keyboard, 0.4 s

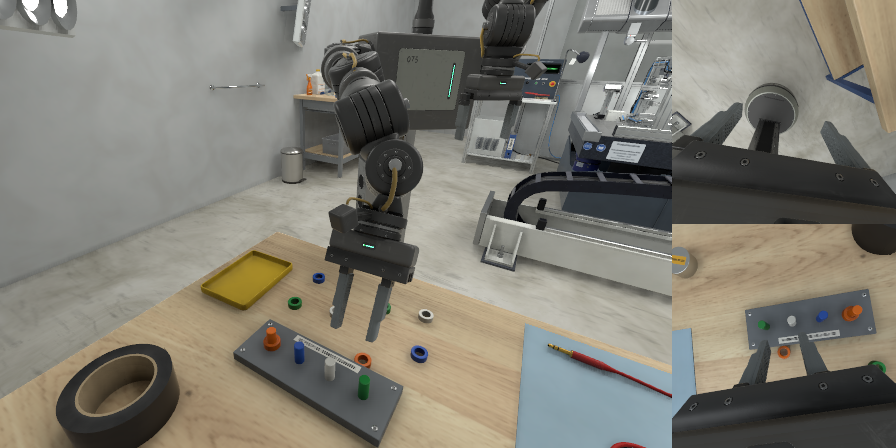R 34 308 313, -21 87 -44, -89 1 45, 40. L 338 134 733, 0 100 0, -97 0 -25, 110. Camera 390, 1 45 89, 100 -3 0

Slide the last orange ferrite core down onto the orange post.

R> d14 f24 s1 e3
